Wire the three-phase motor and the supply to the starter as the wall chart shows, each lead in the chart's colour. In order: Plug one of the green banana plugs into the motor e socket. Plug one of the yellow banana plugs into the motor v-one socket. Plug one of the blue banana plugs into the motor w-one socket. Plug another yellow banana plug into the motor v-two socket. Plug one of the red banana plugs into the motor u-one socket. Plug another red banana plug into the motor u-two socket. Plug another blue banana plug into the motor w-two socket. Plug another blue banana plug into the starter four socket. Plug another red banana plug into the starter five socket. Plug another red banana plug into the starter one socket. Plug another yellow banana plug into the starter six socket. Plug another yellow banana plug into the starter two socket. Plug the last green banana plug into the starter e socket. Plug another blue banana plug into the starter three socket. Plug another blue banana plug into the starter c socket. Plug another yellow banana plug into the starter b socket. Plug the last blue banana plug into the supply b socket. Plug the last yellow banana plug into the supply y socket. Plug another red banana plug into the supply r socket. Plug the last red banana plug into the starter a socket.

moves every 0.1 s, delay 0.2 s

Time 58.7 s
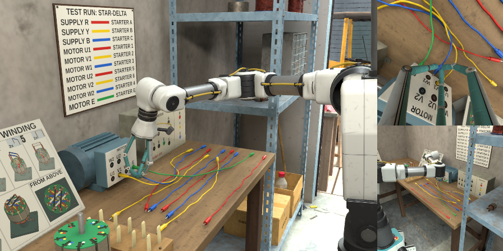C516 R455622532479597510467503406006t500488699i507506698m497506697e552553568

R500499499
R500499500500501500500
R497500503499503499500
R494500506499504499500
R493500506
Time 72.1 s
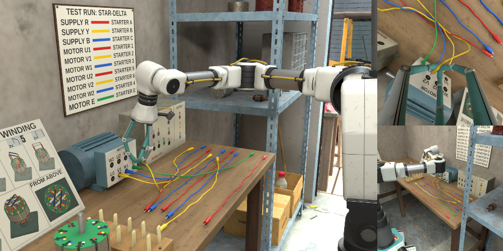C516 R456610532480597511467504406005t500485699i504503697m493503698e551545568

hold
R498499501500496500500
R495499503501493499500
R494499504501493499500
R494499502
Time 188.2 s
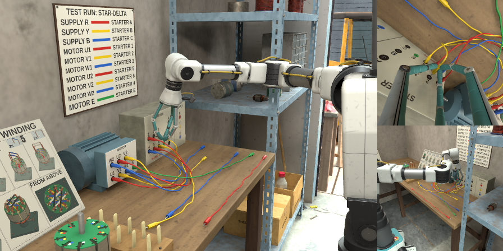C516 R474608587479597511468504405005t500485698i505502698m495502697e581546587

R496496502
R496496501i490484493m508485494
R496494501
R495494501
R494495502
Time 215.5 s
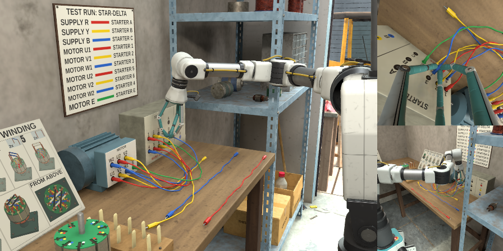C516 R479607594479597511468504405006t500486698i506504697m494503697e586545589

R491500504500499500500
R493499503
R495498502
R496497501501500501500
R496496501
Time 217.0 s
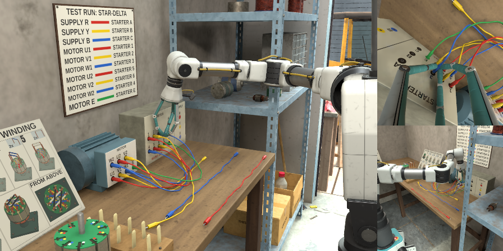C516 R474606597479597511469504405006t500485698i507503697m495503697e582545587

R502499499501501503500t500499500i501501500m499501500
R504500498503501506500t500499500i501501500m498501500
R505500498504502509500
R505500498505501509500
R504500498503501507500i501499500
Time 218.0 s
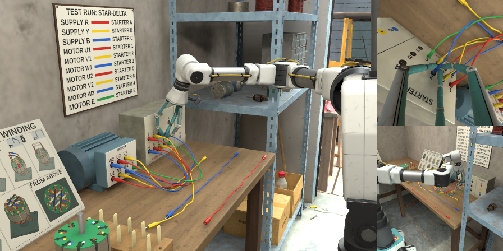C516 R475607597468593516467505406011t500483698i509505697m493505697e590547590

Rt500504500m503498500
Rt500504499i495497499m505496498
Rt500513495i482489493m518489492
Rt500523490i471483485m529482484
Rt500526488i473483485m529480482
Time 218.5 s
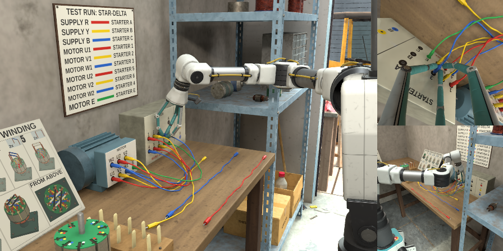C516 R475607597468593516467505406010t500486699i510506699m493505699e590547590

Rt500527489m528479483
Rt500522491i479485489m524480485
Rt500517494i485487492m518482489
hold
hold
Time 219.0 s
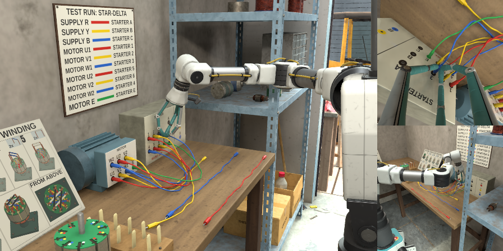C516 R475607597468593516467505406004t500488698i505505697m497505698e590547590

R499498499t500522491i476485487m523479485
R497498499t500524491i474484487m525478485
R496498500i474484486
R494498501t500525490i472482485m526476483
R492498502t500529488i467480481m529474480
R491498502t500532485i463478477m533471476
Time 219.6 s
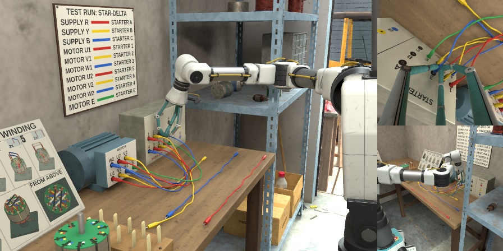C516 R475607597468593516467505406004t500488698i506505697m497505698e590547590

R490498503t500534485i460477475m534470475
R490498503t500533485m533470475
Ri461476476m537474474
hold
hold
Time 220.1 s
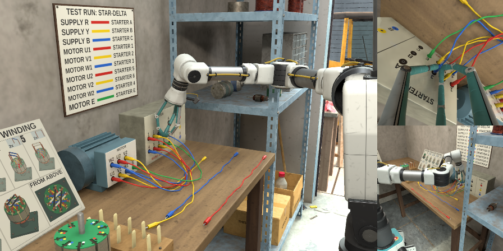C516 R474607597469594516466505406003t500489697i506505697m499505698e588547589

R498499499t500525490i470482483m529480482
R500500497t500508497i489493496m510493495
Rt500499500i501500500m499500500
R500500497t500499500i501500500m499501500
Rt500499500i502501500m499501500
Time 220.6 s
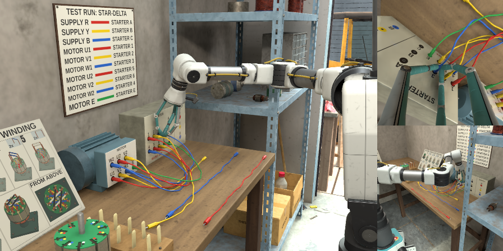C516 R473606597468593516466505406004t500489697i506505698m498505698e588547589

Rt500499500i502501500m499501500
Rt500497500i503502500m497502500
hold
Rt500500499i501500500m499500500
R505492497t500497500i504502500m493502500e504495501
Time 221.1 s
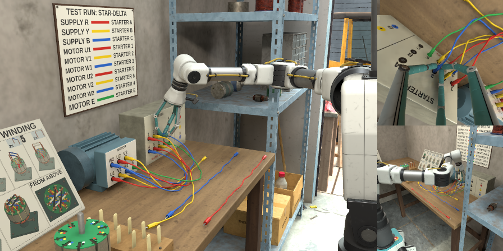C516 R473607597468593516467505406012t500484698i510507698m495507698e588548589

R512484495t500496501i505502501m491502501
R523475494499504500500t500496502i505502501m491502501
R534472494496510499500
R543475497493518498500t500501501i502500501
R549480499491525497500m499500500
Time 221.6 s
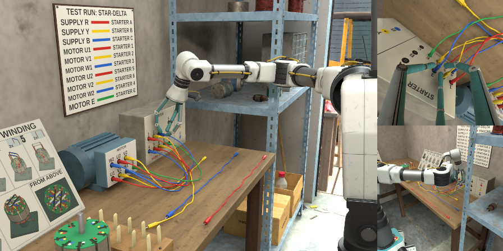C516 R476603596468593517466505406025t500479699i515510699m486510699e591545590

R551487501490530496500m499500500
R551492503490532496500
R550497505490533496500e528496503
R549500506491533495500e527496502
R548503507492534495500
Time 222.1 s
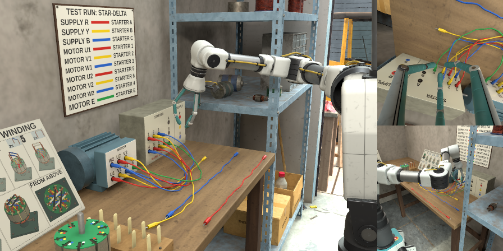C516 R497596597477596515435496424027t500480700i517510700m483510699e604543593

R547506507493534494500
R546509507494534494500
R545512507495534495500
R545515507496534495500
R545519508497534495500
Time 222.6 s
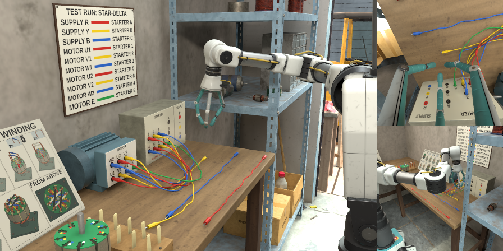C516 R519598600491599512406495466027t500480700i517510700m483510699e616542594

R542523507498532496500
R538527507499530496500
R532529505500523498500
R525530504500516499500
R516530502500509500500
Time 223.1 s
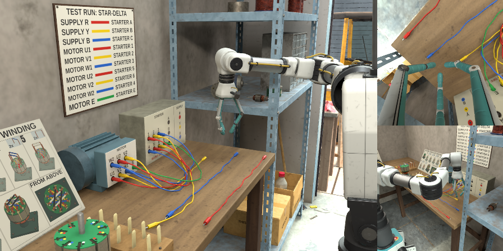C516 R538607604502600509401501515027t500480700i517510700m483510699e628544593

R510528501
R505520499
hold
hold
hold
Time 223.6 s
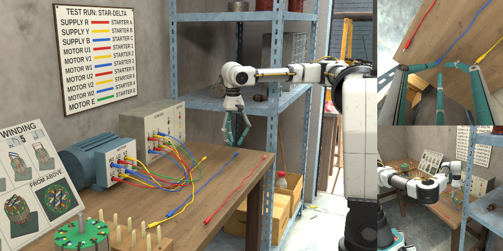C516 R545620606504600508405502530027t500480700i517510700m483510699e634546592

R501508499500501500500t500501500i499500500
R501518499m501500500
R502526500500502500500t500506499i492496498m507496498
R502526500t500502500i498499500m501499500
R502522501t500502499i497498499m502498499
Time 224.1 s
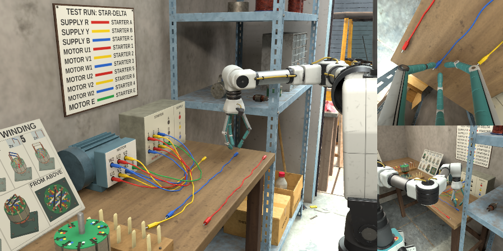C516 R545623606504600508405502531026t500481699i517510700m483510699e634547592

R501516500t500509497i490494496m510494496
R501509500t500501500i499499500m501500500
Rt500506498i493495497m507496498
Rt500514495i487491494m512491495
Rt500517494i482488492m517488492
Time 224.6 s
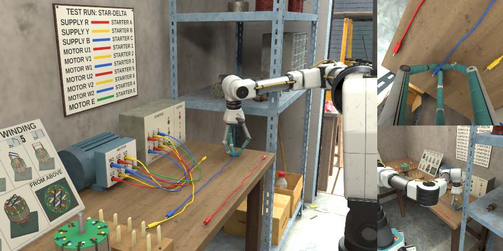C516 R546632606504600509405502532011t500486698i509506697m491506697e634549592

Ri484489493m514489493
Rt500517494i485488493m511489494
Rm510488495
Rm509488495
hold
Rt500516495i486487494m509487495
hold
R501498499
R501493499
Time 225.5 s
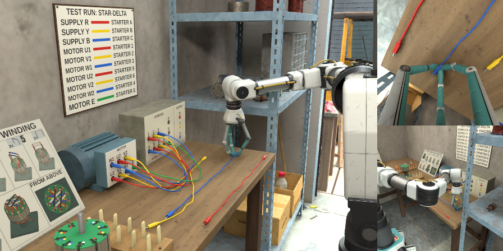C516 R546632606504600509405501532006t500487698i506505697m495505696e634549592

R500485499t500518494i487487493m508487495
R498477499500499500500t500516494i492489495m505489496
R493470498500494500500t500514495i496491497m502492498e497493501
R487466498500488501500e492492502
R481468498500480501500t500515495i496491497m502492498
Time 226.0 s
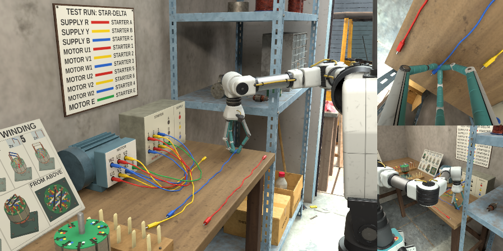C516 R545628607504600508405501531006t500486698i505504697m494503696e634548592

R477472498500474502500
R474478498501471502500
R473482498501469503500i497490497m502491498
R472487499502469503500
R471491499502468503500
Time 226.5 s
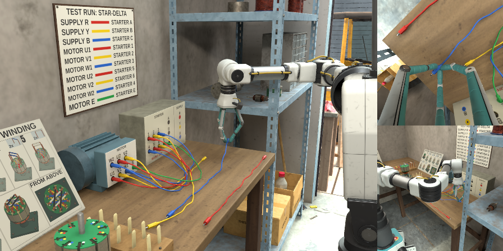C516 R536616606499600509400499498006t500486698i506504697m493504697e629546593

R471494499503469503500t500516494m501491498
R470496499503469503500
R470498499504469503500
R469500500505469503500e481500501
R468502501505469502500
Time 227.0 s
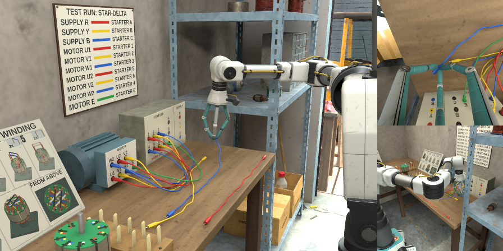C516 R523613606490599510412496453006t500486698i506504697m493504697e622546594

R467503501505469502500
R466506502506469502500
R464509504506470502500
R463511506506473501500
R464512507505477501500
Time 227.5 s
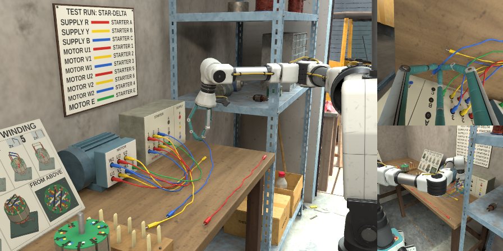C516 R508615607483598510443499418006t500486698i506504697m493504697e613547594

R466513507504483500500
R471513508503490500500
R475511508e474503495
R481509507
R489504504
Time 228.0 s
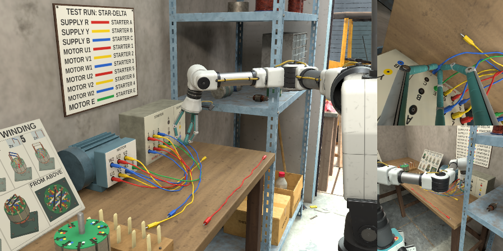C516 R492621610480597510467503406006t500486698i506504697m493504697e600550592

hold
R499499499
hold
hold
R497499501500497500500
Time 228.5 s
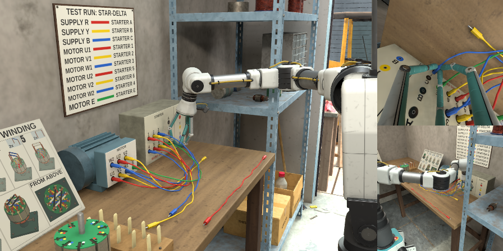C516 R488623612479597511468504405006t500486698i506504697m493504697e595550591

R494500504501496500500
R493500505501496500500
R494499503
R495498502
R495497501t500517494i498489497
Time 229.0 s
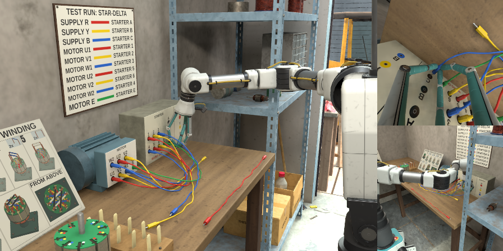C516 R486624614479597511471504404006t500486698i506504697m493504697e593550591

R495496501
R496494501
R495493501t500518493i495487496m503490497
R495494501t500520492i492486494m505488496
R495496501i489484493m507486495
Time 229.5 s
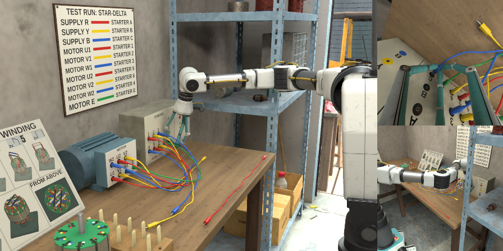C516 R485623615479597511472505404007t500486698i507504697m494504697e591550590

Rt500518494
Rm506486495
Ri490484494
hold
hold
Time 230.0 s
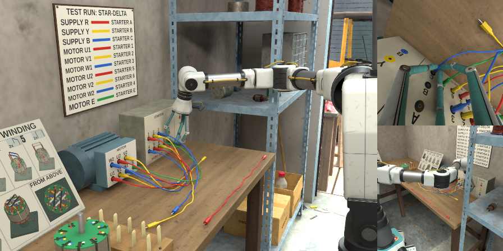C516 R484622615479597511472505404006t500486698i507504697m494504697e590550590

R499498499t500509497i495492497m502493498
R500498499t500501500i499500500m500501500
R501499499501501503500t500499500i501500500m499501500
R503499498502502507500t500499500i501500500m498501500
R505500498504503509500
R506500497504503510500
hold
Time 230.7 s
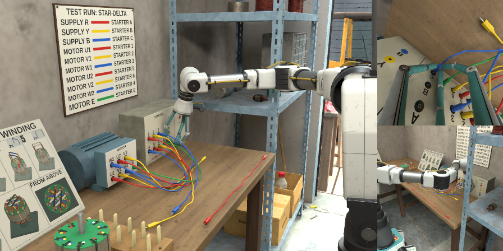C516 R484622615475596513470505405010t500484698i509506698m493505697e592550590

R502500498501501504500
Ri501499499
Rt500499502i502500502m497501503
Rt500502501i500499502m499500502
Rt500503501i504502502m501499502
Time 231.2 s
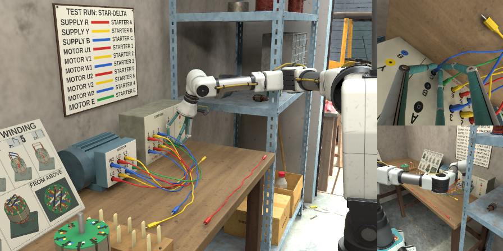C516 R484623615468593516468505406012t500484699i509506698m491505698e599552592

Rt500505500m504498500
Rt500504499i494496498m505497498
Rt500514494i480488492m518489491
Rt500523489i469482485m529482483
Rt500527488i472481484m529480483
Rm526479485
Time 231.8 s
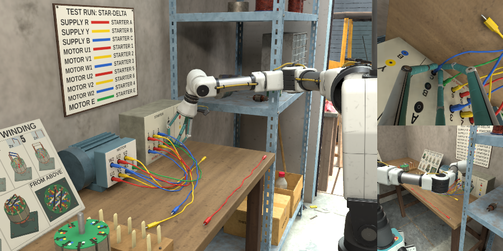C516 R484623615468593516468505406007t500487699i507506698m494505698e600552592

Ri473480485m525478485
hold
Rm524477484
hold
Ri473480485m524476484
Rt500529487i468477480m528473480
R499498499t500533485i465474477m532470476
R498497499t500534484i464474476m533469475
R496497500
R494497501t500533484
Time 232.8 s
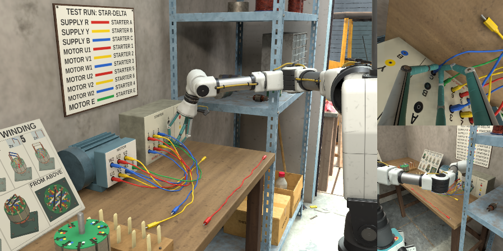C516 R484623615468593516468505405004t500489698i505505698m497505698e600552592

R492498502
R491498502t500533485m531468475
R490497502
R490497502m530468476
Ri460475474m535475475
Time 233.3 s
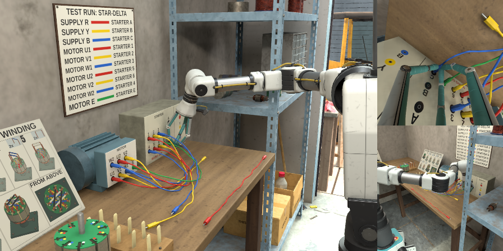C516 R484623615469594516467505406004t500489697i506505698m498505697e598552591

R491498502
hold
hold
R497499498t500525490i468480482m527480483
R499499497t500509497i489493495m510493495
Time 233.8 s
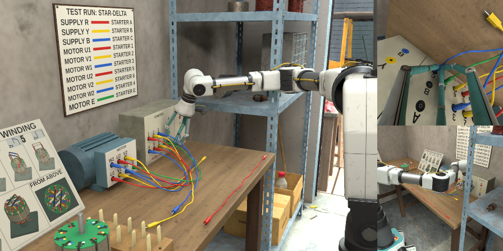C516 R482622616469594516467505406004t500489697i507506698m499506697e596552591

R499499497t500499500i501500500m500501500
R499499497t500499500i501500500m499501500
Rt500499500i501501500m499501500
R500499498500500500500t500499500i501501500m498501500
R500499498t500498500i503502500m497502500
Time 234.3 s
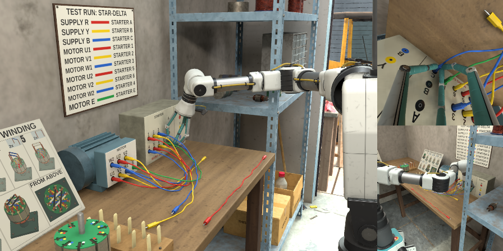C516 R482622616468593516467505406008t500486698i509507699m498507698e597552591

hold
Rt500500499i501500500m499500500
R504492496t500496500i504501500m492502501
R509484493t500493501i505501500m490502501
R516474489498506500500t500494502i505502501
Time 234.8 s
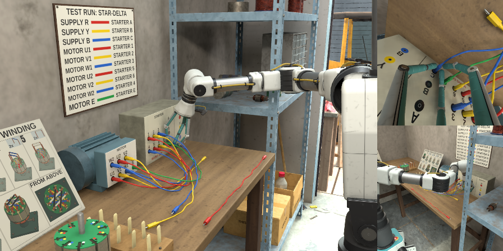C516 R482623615468593516467505406014t500484697i512509699m495508698e597552591

R521469484495515499500t500499502m495501501e513487503
R523469482492524498500t500503501
R523473481490529496500m498500501
R521479481489532496500
R520483482489534495500
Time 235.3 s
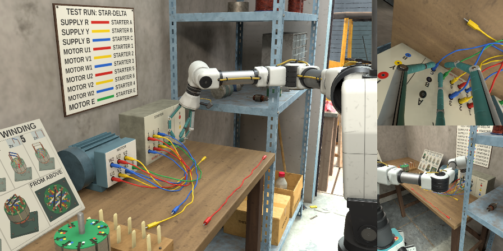C516 R489613611471594516454501411027t500479700i517510700m484510699e602548592

R519488482490535495500
R518490483492535495500
R517494483493535494500e493495499
R517497483494536494500
R516501483495536494500
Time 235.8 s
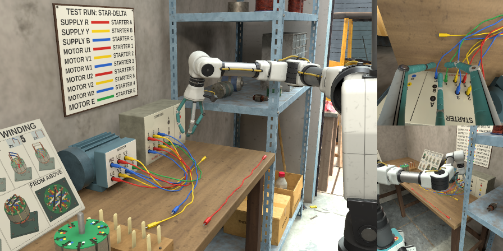C516 R498607604484598513417494445027t500480700i517510700m483510700e602546592

R516506484496536494500
R516510485497535495500
R515515486498534496500
R513518487499528497500
R510520489499521499500
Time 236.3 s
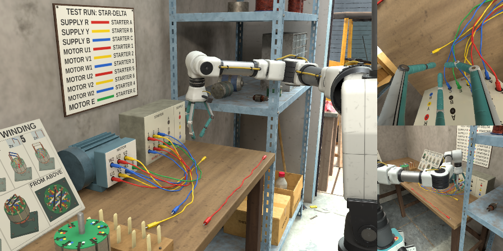C516 R506609597499599510400499495027t500480700i517510700m483510700e599545592

R507522492500513500500
R505524495e503507500
R503518497e502504500
R502510498
R502502498500500500500
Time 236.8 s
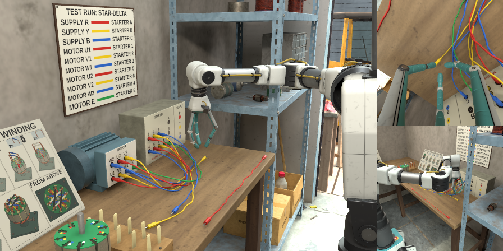C516 R511618593504600509403502525027t500480700i517510700m483510700e600549592

hold
hold
hold
R500508500500501500500t500504500i497498500m504498500
R501518501500502500500t500504499i496497499m505497499
R501526502t500510497i488493496m512493496
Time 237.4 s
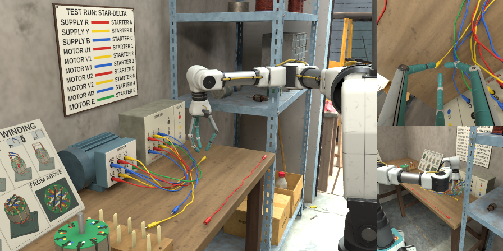C516 R511621593504600509403502525027t500480700i517510700m483510700e601549592

R502526502t500501500i499499500m501499500
R502522501t500506499i493496498m507495498
R502516500t500497502i504502502m495502502
R501509500
Rt500497501i506503502m494503502
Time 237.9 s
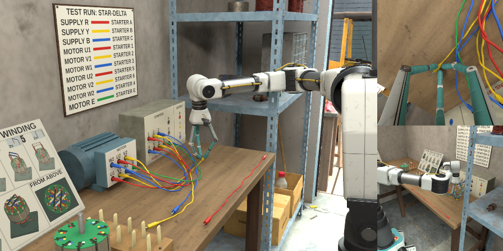C516 R512630594504600508404502527010t500488698i510506698m491505698e601552592

Ri505502502
Ri504502501m502499500
Ri503502501m504497500
Rm504497500
Rm501500499
